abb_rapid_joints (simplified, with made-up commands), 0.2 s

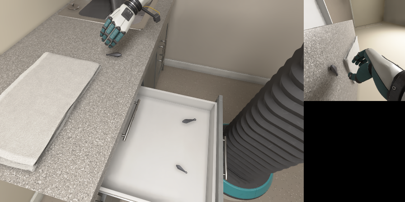R joints -15 82 53 156 -38 -126, 379 -745 376, 50 -43 -75, 78 59 18, 36, tips 15 22 124, 21 72 126, 4 72 125, -12 73 122, -27 75 109. Torso joints 429. Camera 710 -259 763, -46 -36 -81, -66 75 4
MoveAbsJ [-14.9,82.3,52.8,156.1,-38.2,-126.3], v10, fine, tool0;
g_MoveTo 35.5;
Set_thumb [15.2,21.7,124.5];
Set_index [21.0,72.1,125.6];
Set_middle [4.1,72.3,125.1];
Set_ring [-12.4,72.6,121.8];
Set_little [-27.3,75.1,109.2];
Set_torso [429.5];

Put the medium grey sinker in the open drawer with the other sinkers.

MoveAbsJ [-15.6,81.4,50.3,157.6,-40.2,-125.1], v150, fine, tool0;
g_MoveTo 35.8;
Set_thumb [15.3,21.4,124.5];
Set_index [21.0,72.3,125.7];
Set_middle [4.1,72.0,124.9];
Set_ring [-12.5,72.5,121.8];
Set_little [-27.3,75.0,109.2];
